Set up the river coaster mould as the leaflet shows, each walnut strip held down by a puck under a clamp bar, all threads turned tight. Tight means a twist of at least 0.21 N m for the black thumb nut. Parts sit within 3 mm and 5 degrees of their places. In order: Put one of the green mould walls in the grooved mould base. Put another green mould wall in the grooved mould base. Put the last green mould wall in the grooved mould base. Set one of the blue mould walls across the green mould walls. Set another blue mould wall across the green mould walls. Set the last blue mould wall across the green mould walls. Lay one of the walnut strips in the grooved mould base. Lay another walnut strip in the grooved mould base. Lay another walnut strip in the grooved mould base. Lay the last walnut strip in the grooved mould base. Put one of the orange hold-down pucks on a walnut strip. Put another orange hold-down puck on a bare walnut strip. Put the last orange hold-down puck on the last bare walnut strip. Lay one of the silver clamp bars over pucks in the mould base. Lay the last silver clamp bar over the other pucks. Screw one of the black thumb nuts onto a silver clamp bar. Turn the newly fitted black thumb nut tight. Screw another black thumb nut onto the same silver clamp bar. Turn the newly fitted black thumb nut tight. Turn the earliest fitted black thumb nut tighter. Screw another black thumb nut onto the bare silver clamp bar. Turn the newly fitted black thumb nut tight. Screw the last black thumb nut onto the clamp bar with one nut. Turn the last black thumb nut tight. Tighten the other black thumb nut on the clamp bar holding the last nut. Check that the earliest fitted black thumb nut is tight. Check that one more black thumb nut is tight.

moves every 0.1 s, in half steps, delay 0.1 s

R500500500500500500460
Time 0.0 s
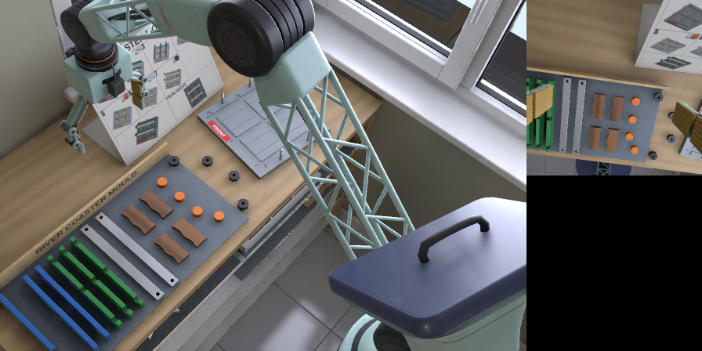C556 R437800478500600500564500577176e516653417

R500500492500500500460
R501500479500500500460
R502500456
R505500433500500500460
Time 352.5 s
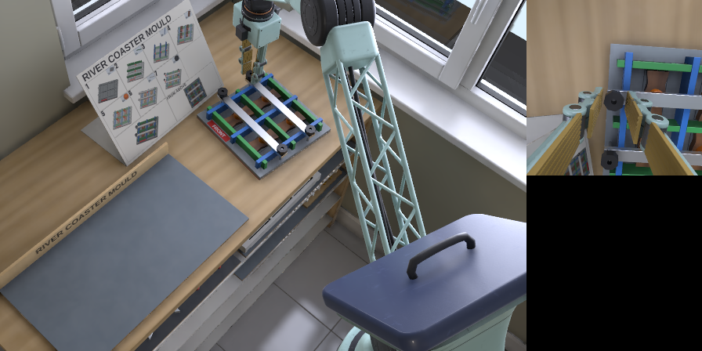C556 R523848577500600500568500427038e556701482

R500500500500418500500
R500500498500418500500
R500500500500418500500
R500500500500418500500
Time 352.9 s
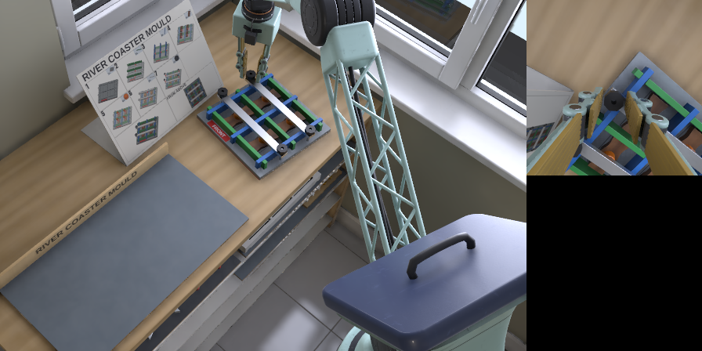C556 R523848577500600500599500487038e556701482

R500500500500418500500
R500500500500418500500
R498500500500416500500
R500500500500416500500
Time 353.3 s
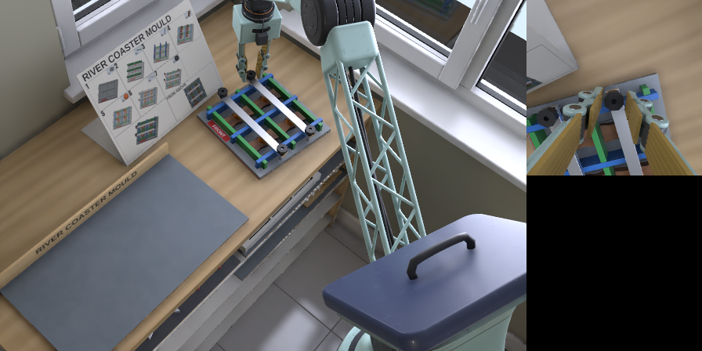C556 R523848577500600500589500546038e556701482

R500500500500418500500
R500500500500418500500
R500500500500418500500
R500500500500418500500
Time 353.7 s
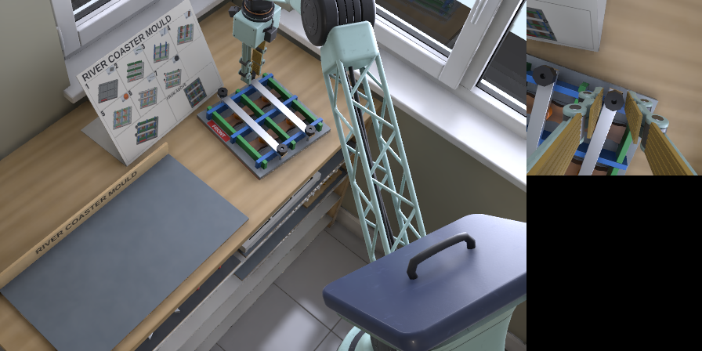C556 R523848577500600500552500585038e556701482

R500500500500418500500
R500500500500418500500
R500500500500418500500
R500500500500416500500
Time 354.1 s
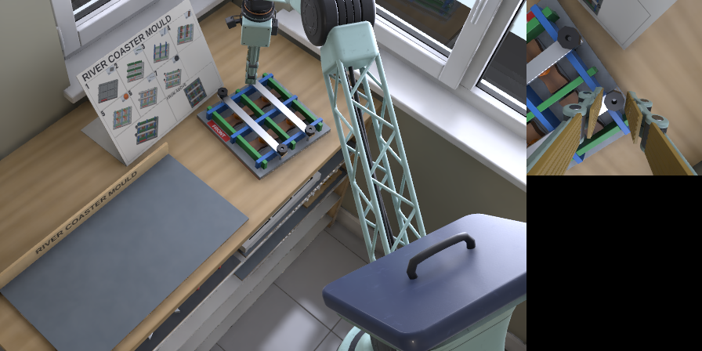C556 R523848577500600500486500599038e556701482

R500500500500416500500
R500500500500418500500
R500500500500418500500
R500500500500418500500
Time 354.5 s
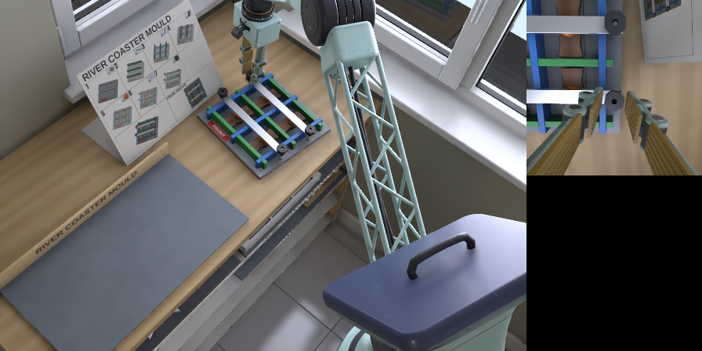C556 R523848577500600500431500572038e556701482

R500500500500418500500
R500500500500422500500
R500500500500452500500
R500500500500484500500
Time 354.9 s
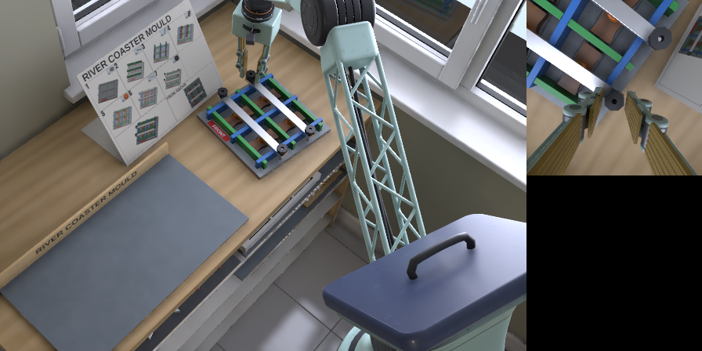C556 R523848577500600500403500523038e556701482

hold
hold
R500500500500500500485
hold
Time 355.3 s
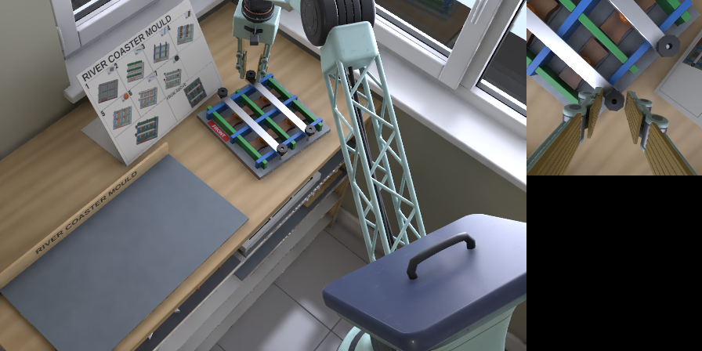C556 R523848577500600500402500521038e556701482

hold
hold
hold
hold
R500500500500518500492
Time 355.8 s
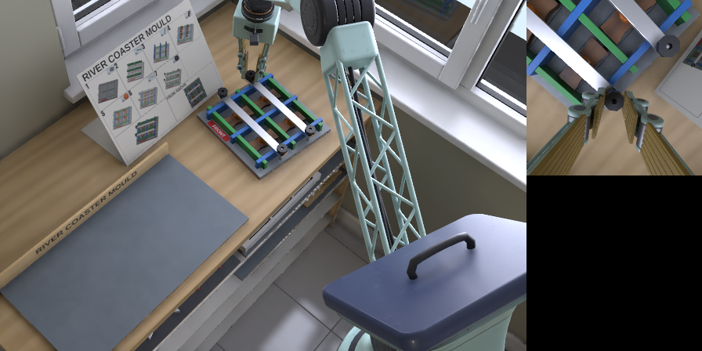C556 R523848577500600500402500520029e556701482

R500500500500552500500
R500500500500576502500
R500500500500582502500
R500500500500582500500
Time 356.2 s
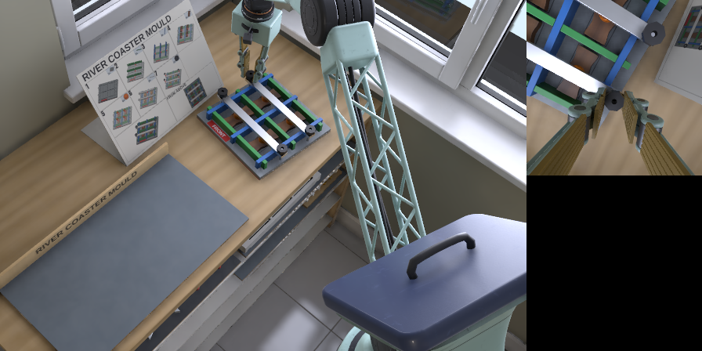C556 R523848577500600500418500557028e556701482

R500500500500582500500
R500500500500582500500
R500500500500582500500
R500500500500584500500
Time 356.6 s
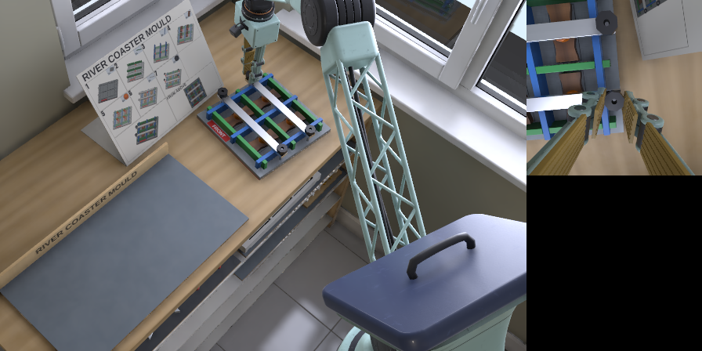C556 R523848577500600500466500594028e556701482

R500500500500584500500
R500500500500582500500
R500500500500582500500
R500500500502582500500
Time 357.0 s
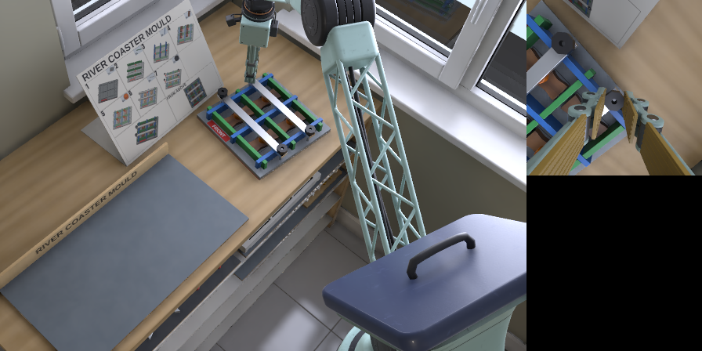C556 R523848577500600500526500597028e556701482

R500500500500584500500
R500500500500584500500
R500500500500582500500
R500500500500582500500
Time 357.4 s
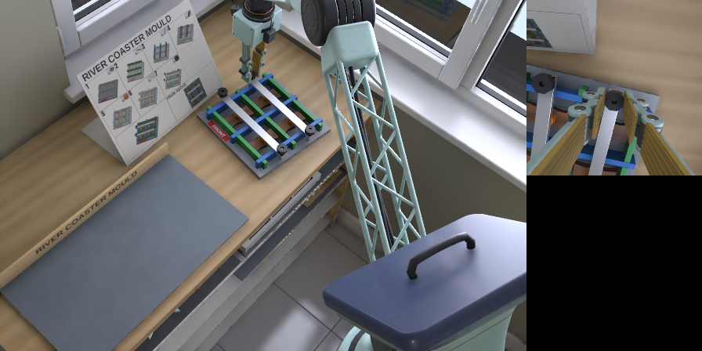C556 R523848577500600500577500563028e556701482

R500500500500582500500
R500500500500582500500
R500500500500584500500
R500500500500584500500
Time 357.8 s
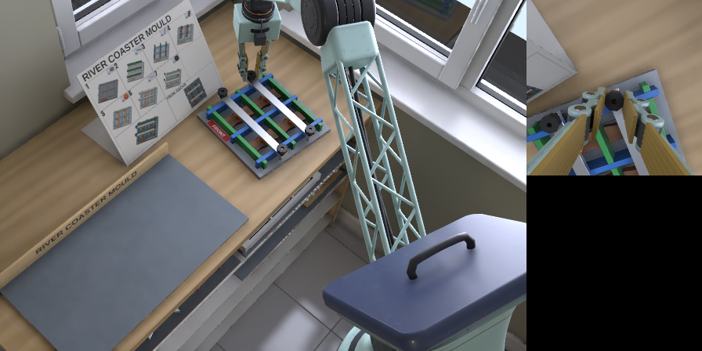C556 R523848577500600500599500515028e556701482

R500500500500582500500
R500500500500582500500
R500500502500582500500
R500500500500582500500
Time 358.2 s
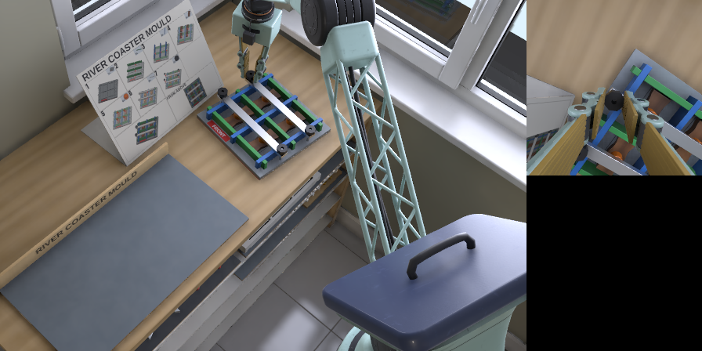C556 R523848577500600500589500455028e556701482

R500500500500582500500
R502500500500584500500
R502500500500584500500
R502500500500582500500
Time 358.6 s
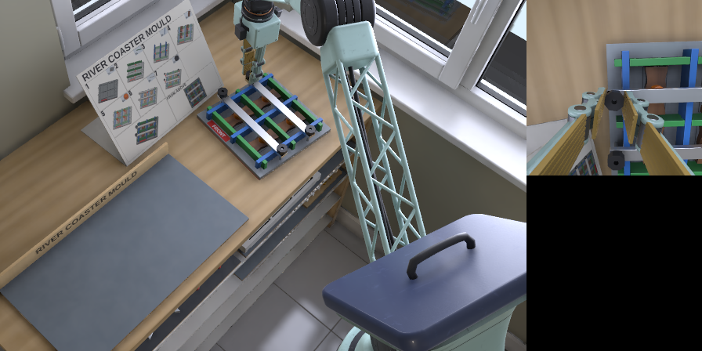C556 R523848577500600500540500408028e556701482

R500500500500582500500
R502500500500582500500
R502500500500582500500
R502500500500584500500
